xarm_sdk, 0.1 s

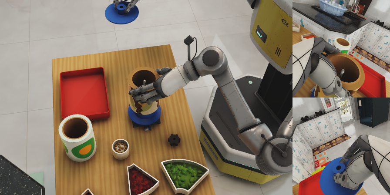R 623 -250 978, 64 43 -64, 56 -83 0, 12, tips 15 31 133, 16 70 135, 7 49 67, -11 46 60. L 664 24 892, 42 -69 -59, -86 -52 0, 100, tips 9 6 134, 25 -113 135, 6 -109 136, -12 -107 131. Base. Camera 982 701 1805, -26 -54 -80, -90 43 0
right.set_servo_cartesian([622.7, -249.9, 978.2, -179.8, -50.2, 33.6])
right.set_gripper_position(100)
right.move_thumb(15.4, 31.0, 133.2)
right.move_index(16.2, 70.1, 134.8)
right.move_middle(7.0, 48.9, 67.3)
right.move_ring(-10.9, 46.5, 59.9)
left.set_servo_cartesian([663.8, 23.9, 891.9, 179.7, -53.8, -58.5])
left.set_gripper_position(822)
left.move_thumb(9.4, 5.7, 134.0)
left.move_index(25.4, -112.8, 134.6)
left.move_middle(6.3, -108.8, 135.7)
left.move_ring(-11.6, -106.5, 131.1)
base.move(0.0, 0.0, 0.0)

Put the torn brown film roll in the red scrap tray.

right.set_servo_cartesian([622.3, -250.1, 978.4, -179.8, -50.2, 33.6])
right.set_gripper_position(0)
right.move_thumb(16.5, 65.1, 119.2)
right.move_index(23.2, 34.3, 118.5)
right.move_middle(7.0, 48.1, 68.0)
right.move_ring(-10.8, 45.6, 60.5)
left.set_servo_cartesian([663.3, 24.3, 946.5, 180.1, -54.1, -57.6])
left.set_gripper_position(697)
left.move_thumb(8.9, -36.3, 135.0)
left.move_index(23.7, -85.9, 139.4)
left.move_middle(6.5, -94.2, 135.5)
left.move_ring(-11.2, -100.7, 132.0)
base.move(-0.1, 0.1, 0.0)
